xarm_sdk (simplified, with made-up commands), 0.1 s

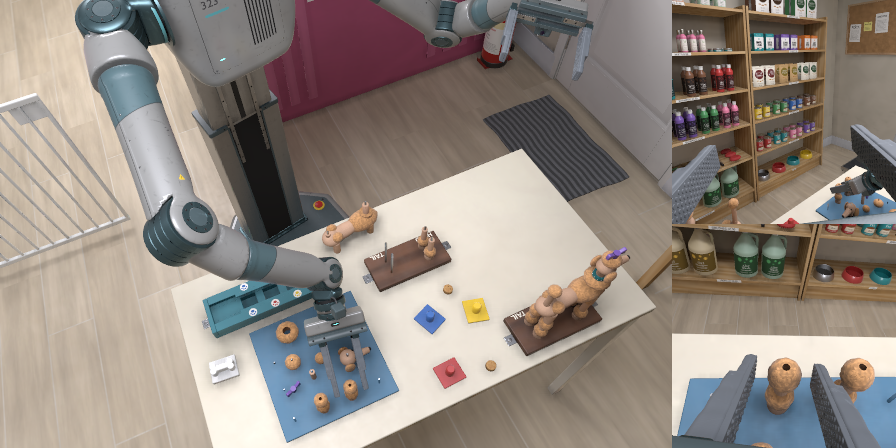R 754 -207 879, 73 -29 -63, -37 -93 0, 53. L 594 390 1338, 58 -81 -7, -80 -59 13, 128. Base. Camera 1036 -337 2018, -48 26 -84, 58 81 -8
right.set_servo_cartesian([754.2, -206.7, 879.3, -179.9, -51.3, -21.6])
right.set_gripper_position(351)
left.set_servo_cartesian([593.8, 389.7, 1338.0, 118.5, -81.6, 7.6])
left.set_gripper_position(850)
base.move(0.0, 0.0, 0.0)

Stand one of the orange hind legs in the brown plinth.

right.set_servo_cartesian([754.1, -206.7, 879.4, -179.9, -51.3, -21.6])
right.set_gripper_position(86)
left.set_servo_cartesian([593.8, 389.6, 1338.1, 118.8, -81.7, 7.3])
base.move(-0.2, 0.2, 0.0)
